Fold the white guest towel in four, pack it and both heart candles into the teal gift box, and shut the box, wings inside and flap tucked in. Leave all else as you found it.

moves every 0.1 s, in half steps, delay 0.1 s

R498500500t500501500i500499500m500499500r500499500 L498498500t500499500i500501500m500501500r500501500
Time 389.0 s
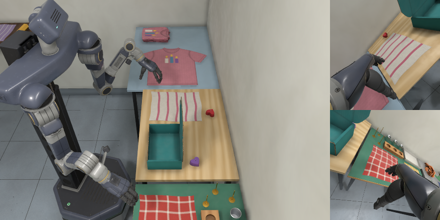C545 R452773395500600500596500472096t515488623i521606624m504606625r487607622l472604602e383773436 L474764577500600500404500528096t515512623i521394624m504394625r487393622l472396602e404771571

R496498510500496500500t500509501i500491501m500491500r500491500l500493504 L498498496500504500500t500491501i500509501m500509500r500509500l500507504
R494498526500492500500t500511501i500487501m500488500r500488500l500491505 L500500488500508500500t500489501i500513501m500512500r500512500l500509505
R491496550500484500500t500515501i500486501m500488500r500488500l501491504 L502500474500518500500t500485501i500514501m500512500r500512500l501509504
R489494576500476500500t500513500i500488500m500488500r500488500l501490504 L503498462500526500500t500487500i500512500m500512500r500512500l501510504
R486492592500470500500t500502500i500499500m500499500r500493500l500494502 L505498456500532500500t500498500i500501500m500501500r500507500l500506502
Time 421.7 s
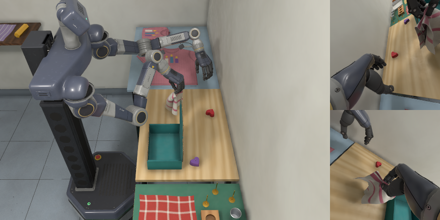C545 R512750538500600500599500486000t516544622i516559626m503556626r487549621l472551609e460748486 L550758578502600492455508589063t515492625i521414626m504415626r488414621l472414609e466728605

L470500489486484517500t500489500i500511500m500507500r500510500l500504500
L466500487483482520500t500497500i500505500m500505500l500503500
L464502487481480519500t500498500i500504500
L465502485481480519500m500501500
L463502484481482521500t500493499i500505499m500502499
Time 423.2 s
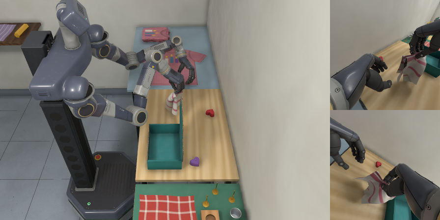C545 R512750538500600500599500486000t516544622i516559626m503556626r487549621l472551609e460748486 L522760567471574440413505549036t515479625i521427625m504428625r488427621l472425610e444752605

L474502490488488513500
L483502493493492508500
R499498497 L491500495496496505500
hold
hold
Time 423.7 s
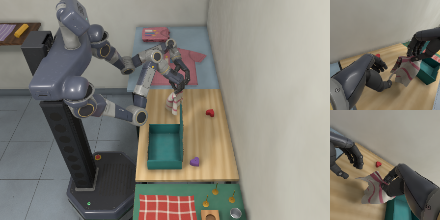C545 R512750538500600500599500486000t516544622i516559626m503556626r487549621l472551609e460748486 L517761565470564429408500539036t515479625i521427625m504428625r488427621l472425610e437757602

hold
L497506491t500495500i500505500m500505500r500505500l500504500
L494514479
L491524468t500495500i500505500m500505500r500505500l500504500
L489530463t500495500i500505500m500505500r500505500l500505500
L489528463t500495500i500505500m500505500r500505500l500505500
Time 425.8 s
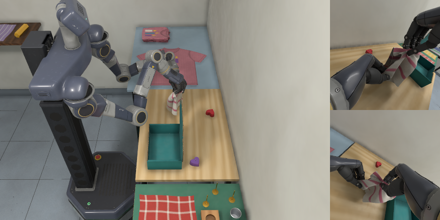C545 R512750538500600500599500486000t516544622i516559626m503556626r487549621l472551609e460748486 L512773551466550421408500539000t515461626i521449626m504451626r488453622l472451609e430766591

L486516483481500509500
L490510486487500507500
L492504491
hold
L498500499500500500500
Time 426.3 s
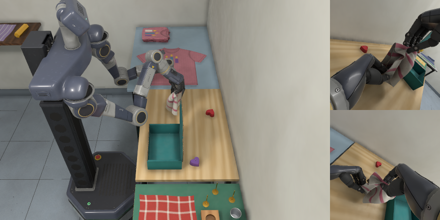C545 R512750538500600500599500486000t516544622i516559626m503556626r487549621l472551609e460748486 L509775547464538415408500539000t515461626i522449626m504451626r488453622l472451609e429768589

hold
L499498497
Lm500504498
Lt500492497i499502499m500497499r499493501l498494501
Lt500508499i500488501m500487500r499479502l498482501
Lt500519499i499480500m500477500r499478500l500474500
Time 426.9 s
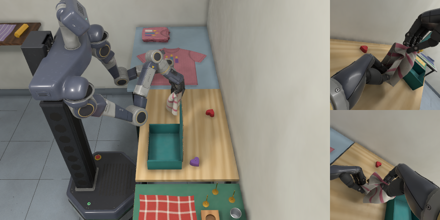C545 R512750538500600500599500486000t516544622i516559626m503556626r487549621l472551609e460748486 L509775547464537415408500539000t515461625i522447626m504450626r487450622l471448610e429768589

Lt500522499i499480499m500481500r500480499l501480499
Lt500515500i499486499r501489498l502490499
Lm500494499l501496499
Lt500501500i500498500m500496500
Lr500499500
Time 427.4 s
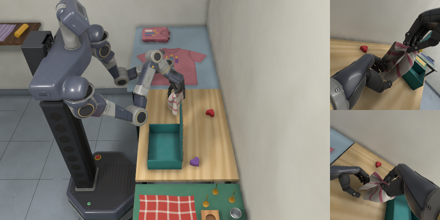C545 R512750538500600500599500486000t516544622i516559626m503556626r487549621l472551609e460748486 L509776547464537415408500539040t515481625i521426626m504428625r488426621l472424609e429768589

hold
hold
hold
hold
L498498499
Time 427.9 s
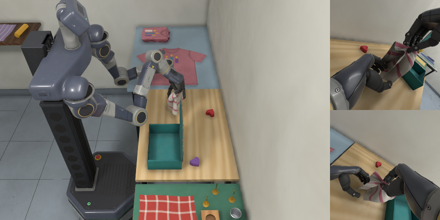C545 R512750538500600500599500486000t516544622i516559626m503556626r487549621l472551609e460748486 L509776547464537415408500539040t515481624i521426626m504426625r488425621l472423609e429768589

L501496504
L507490519e511488518
L513482533501500498500e518480529
L515478545505504497500
L517476547512508495500
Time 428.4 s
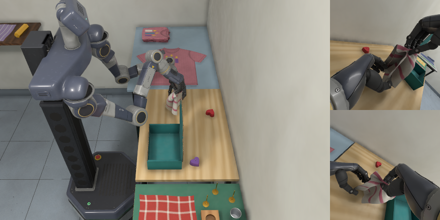C545 R512750538500600500599500486000t516544622i516559626m503556626r487549621l472551609e460748486 L512773553463538415408500540040t515481624i521426626m504426625r488425621l472423609e432764594

L515474545519510491500
L513476540523514486500
L508480530521512488500
L504486520515510492500
L501492511509506497500
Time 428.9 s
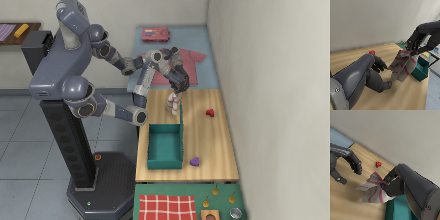C545 R512750538500600500599500486000t516544622i516559626m503556626r487549621l472551609e460748486 L515768564460555427413500549040t515481624i521426626m504426625r488425621l472423609e440756602

hold
hold
hold
hold
L499498497
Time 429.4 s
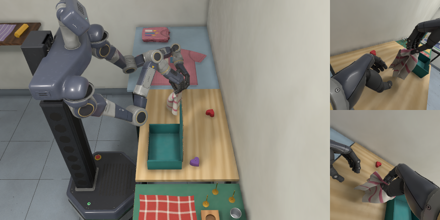C545 R512750538500600500599500486000t516544622i516559626m503556626r487549621l472551609e460748486 L515768566459558430414500550040t515481624i521426626m504426625r488425621l472423609e441755602

hold
L499500497
hold
hold
hold
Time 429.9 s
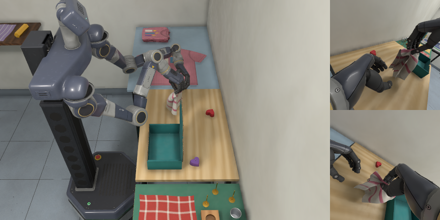C545 R512750538500600500599500486000t516544622i516559626m503556626r487549621l472551609e460748486 L516768565459558429414500550040t515481624i521426626m504426625r488425621l472423609e441755602

hold
hold
hold
hold
hold
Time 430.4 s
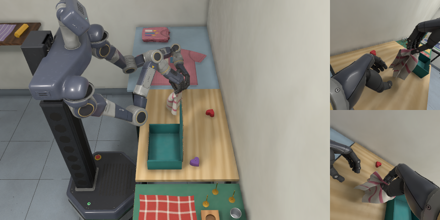C545 R512750538500600500599500486000t516544622i516559626m503556626r487549621l472551609e460748486 L516768565459558429414500550040t515481624i521426626m504426625r488425621l472423609e441755602

hold
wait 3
L495500496496494501500t500495500i500506500m500505500r500505500l500506500
L491502495491488501500
L485504493487480502500t500495500m500505500
L483506493484474505500m500501500r500502500
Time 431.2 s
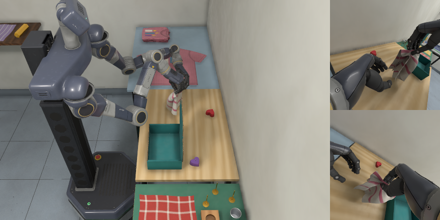C545 R512750538500600500599500486000t516544622i516559626m503556626r487549621l472551609e460748486 L515768565463554424411501545032t515477624i521431626m504430626r488429621l472429609e436759600

L482508492482474505500t500493499i500504499m500502499
L483508493482474505500t500499500i500501500m500501500r500501500
L483508493482474505500i500499500
L482506492482474505500
L482506492482474505500
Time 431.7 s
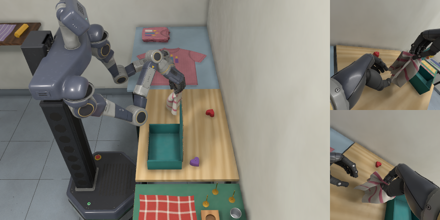C545 R512750538500600500599500486000t516544622i516559626m503556626r487549621l472551609e460748486 L511770563482538409402502520027t515474624i521432625m504432625r488431621l472429609e422769588

L482508490482474505500
L484508484484478503500
L489508476489484503500
L494510467
L495508461
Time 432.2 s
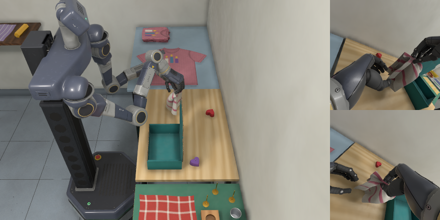C545 R512750537500600500599500486000t516544622i516559626m503556626r487549621l472551609e460748486 L508772558500524403400500500028t515474624i521431625m504432625r488431621l472429609e413773574

L499506464500500500500
L498506474
L498502487
hold
hold
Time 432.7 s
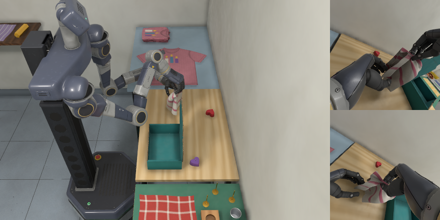C545 R512750538500600500599500486000t516544622i516559626m503556626r487549621l472551609e460748486 L508774552500524403400500500028t515474624i521431625m504432625r488431621l472429609e412774571

hold
Lt500495500i500505500m500505500r500504500l500505500
L497498497
Li500505500m500506500r500504500l500505500
Lt500496500i500506500m500506500r500504500l501505500
Lt500496500i500505500m500506500r500504500l501505500
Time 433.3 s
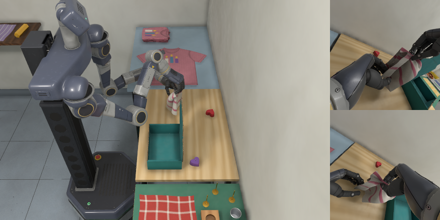C545 R512750538500600500599500486000t516544622i516559626m503556626r487549621l472551609e460748486 L508774552500524403400500500017t515469624i521437626m504438626r488436621l472435609e412774571

Li500506500m500506500r500504500l500505500
Lt500496500i500506500m500506500r500504500l500505500
Lt499496500i500506500m500506500r500504500l500505500
Lt499496500i500506500m500506500r500504500l500505500
Lt500496500i500506499m500506499r500504500l500505500
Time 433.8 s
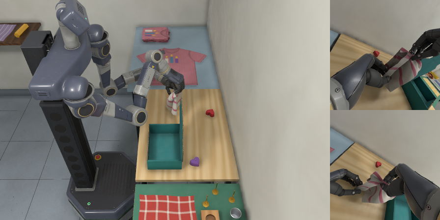C545 R512750538500600500599500486000t516544622i516559626m503556626r487549621l472551609e460748486 L508774552500524403400500500002t515463624i521446626m504448626r488442621l472443609e412774571

Lt500495500i500506499m500506500r500504500l500505500
Lt500495500i500506499r500505500l500505500
Lt500494500r500505500l500505500
Lt500493499i500503499r500506500
Lt502484494i499508497m501505497r500506500
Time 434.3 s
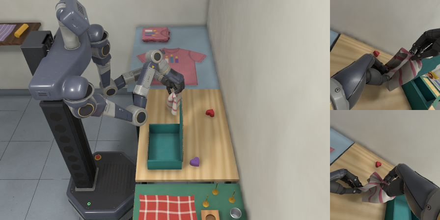C545 R512750538500600500599500486000t516544622i516559626m503556626r487549621l472551609e460748486 L508774552500524403400500500000t514462626i521449626m503451627r487449622l472451609e412774571

Lt503473488i498515494m501508495
Lt505466483i498520491m501511494
hold
Lt506467484m501509495
hold
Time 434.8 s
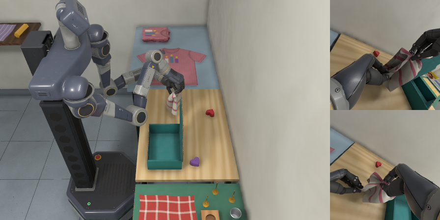C545 R512750538500600500599500486000t516544622i516559626m503556626r487549621l472551609e460748486 L508774552500524403400500500000t515460625i520450626m507453626r488453621l472451609e412774571

hold
hold
hold
hold
hold
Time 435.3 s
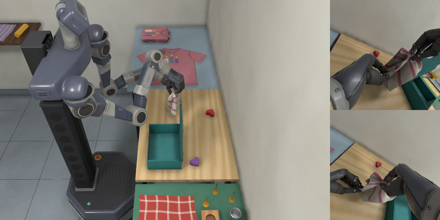C545 R512750538500600500599500486000t516544622i516559626m503556626r487549621l472551609e460748486 L508774552500524403400500500000t515460625i521450626m508452626r488453621l472451609e412774571

hold
hold
hold
hold
hold
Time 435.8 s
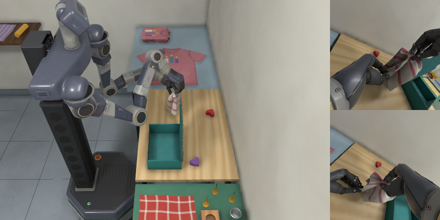C545 R512750538500600500599500486000t516544622i516559626m503556626r487549621l472551609e460748486 L508774552500524403400500500000t515460625i521450626m508452626r488453621l472451609e412774571

hold
hold
Rt503521490i504480492m501492496r500501500l500501500 L501494503503502499500
Rt501507496i504490496m501500498r500509501l499507501 L504488508506506500500
Rt499487501i503507499m501511499r500516501l499515501 L505478516509510499500
Rt497477503i500514500m500517500r500518500l499519500 L508470521513512500500e529488555
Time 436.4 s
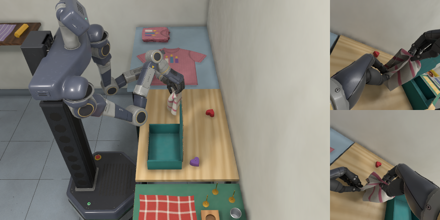C545 R512750537500600500599500486001t517542622i520559626m504559625r487557622l472558610e460748486 L509771554496528404400500504000t515460625i521450626m508452626r488453621l472451609e415773576

Rt497475502i501516499m500514500l501517499 L511464524515514498500e535484563
R495498496500498500500t499484502i501511500m500509501r500509499 L511462524514516494500e539478563
R489496495496492499500t500495500i500503499m500503500r500507500l501506500 L514456521512518487500
R484494491493486496500m500501500 L516452516512520483500
R476492488490478493500i500499500 L517448514510520480500
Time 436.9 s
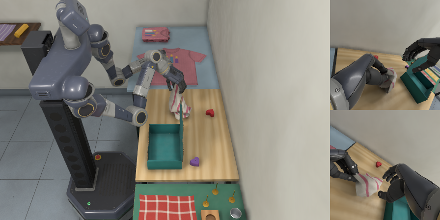C545 R510750537501600497600499492039t515520624i521573625m504574625r487573622l472576610e460749485 L513761561484541410402507521000t515460625i521450626m508452626r488453621l472451609e425767592

R471492487487472490500 L519446512509520478500
R467490485485470489500 L520446510510522476500
R467490485485468489500e500512473 L518448508510522476500
R469492486485468489500 L516450501508520475500
R470496489485468489500 L516450497508520475500
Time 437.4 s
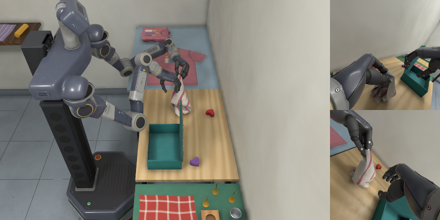C545 R503747533514598485597489521038t515520624i521573625m504573625r487574622l472576610e459753479 L518748564477553419412525541000t515459625i521450626m508452626r488453621l472451609e438757601

R473502498485468489500 L515452492510522476500
R479508508484468491500 L514454490510522476500
R481514513484468491500 L514454490510520476500
R483518514487468490500 L514454490510520476500
R483518514487468489500 L512454487510522476500
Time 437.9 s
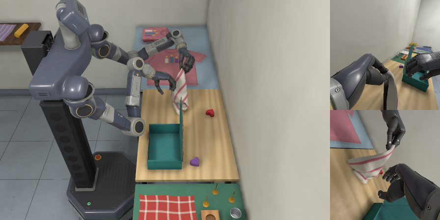C545 R498750535530593478584485552038t515520624i521573625m504573625r487574622l472576610e457756474 L523736562475566429430538560000t515459625i521450626m508452626r488453621l472451609e451747605

R483518516485468489500 L513454485510522476500e541452509
R483518516485468489500 L512456487510522476500
R483518516487468490500 L512456489510522476500
R483518514487468490500 L512454489510520476500
R483518514485468489500 L512454487510520476500
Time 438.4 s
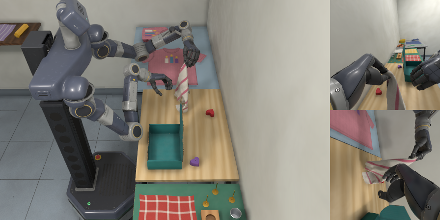C545 R495755540546585477563487577038t515520624i521573625m504573625r487574622l472576610e454760469 L527724560478578441454545576000t515459625i521450626m508452626r488453621l472451609e462733606

R483518514485468489500 L512454487510522476500
R483518514487470490500 L512454487510522476500
R483518514487468490500 L512456487510520476500
R483518514485468489500e498502479 L510456488509520478500
R483518514487470490500e500502479 L510456488509520478500
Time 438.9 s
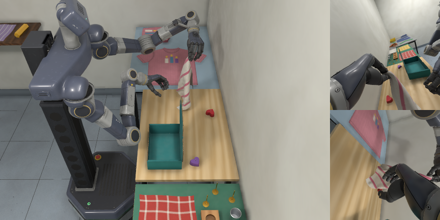C545 R491760544562576481535494593038t515520624i521573625m504574625r487574622l472576610e452762464 L531712557486587452481545587000t515459625i521450626m508451627r488453621l472451609e471718602

R486516510488472490500 L510460488509520478500
R489510507490478493500 L507470492507516483500
R492506506493486496500 L502480494503510490500
L499490496502504494500
hold
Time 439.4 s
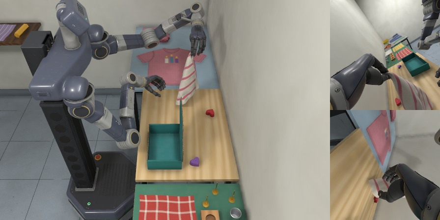C545 R489763547569571487519501598038t515520624i521573625m504574625r487574622l472576610e452762461 L534706556492590458498542591000t515459625i521450626m508451627r488453621l472451609e475709599

hold
hold
hold
hold
hold
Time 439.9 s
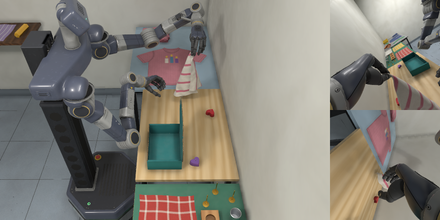C545 R489763547569571486519500598038t515520624i521573625m504574625r487574622l472576610e452762461 L534706556492590458498542591000t515459625i521450626m508451627r488453621l472451609e475709599

hold
hold
hold
hold
hold
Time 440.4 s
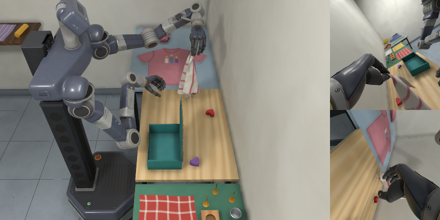C545 R489763547569571486519500598038t515520624i521573625m504574625r487574622l472576610e452762461 L534706556492590458498542591000t515459625i521450626m508451627r488453621l472451609e475709599

hold
hold
hold
hold
hold
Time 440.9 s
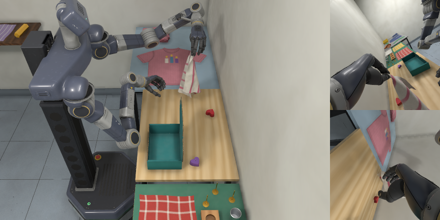C545 R489763547569571486519500598038t515520624i521573625m504574625r487574622l472576610e452762461 L534706556492590458498542591000t515459625i521450626m508451627r488453621l472451609e475709599

hold
hold
hold
hold
hold
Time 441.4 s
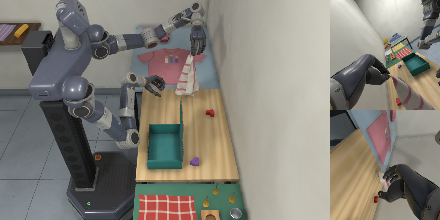C545 R489763547569571486519500598038t515520624i521573625m504574625r487574622l472576610e452762461 L534706556492590458498542591000t515459625i521450626m508451627r488453621l472451609e475709599

hold
hold
hold
hold
hold
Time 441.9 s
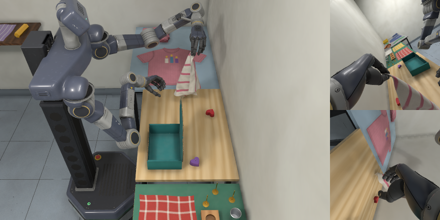C545 R489763547569571486519500598038t515520624i521573625m504574625r487574622l472576610e452762461 L534706556492590458498542591000t515459625i521450626m508451627r488453621l472451609e475709599

hold
hold
hold
hold
hold
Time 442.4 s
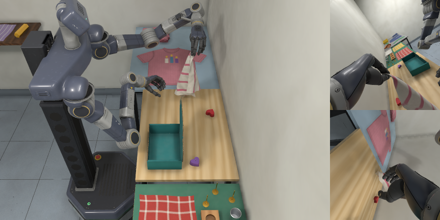C545 R489763547569571486519500598038t515520624i521573625m504574625r487574622l472576610e452762461 L534706556492590458498542591000t515459625i521450626m508451627r488453621l472451609e475709599

hold
hold
hold
hold
hold
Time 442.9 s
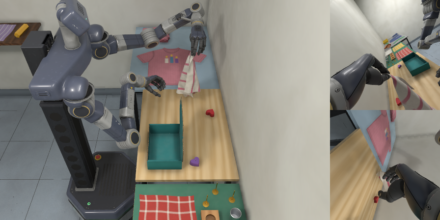C545 R489763547569571486519500598038t515520624i521573625m504574625r487574622l472576610e452762461 L534706556492590458498542591000t515459625i521450626m508451627r488453621l472451609e475709599

hold
hold
hold
hold
hold
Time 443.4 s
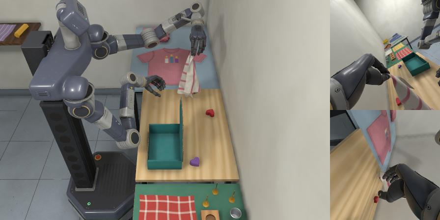C545 R489763547569571486519500598038t515520624i521573625m504574625r487574622l472576610e452762461 L534706556492590458498542591000t515459625i521450626m508451627r488453621l472451609e475709599

hold
hold
hold
hold
hold
